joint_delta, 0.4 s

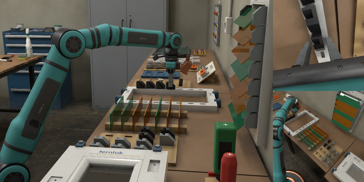R joints -24 24 73 0 82 41, 829 340 58, 0 0 -100, 30 95 0, 38. Base. Camera 393 -1343 483, 14 96 -26, 99 -15 -1

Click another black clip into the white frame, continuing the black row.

R515477480500543485500 B500500500
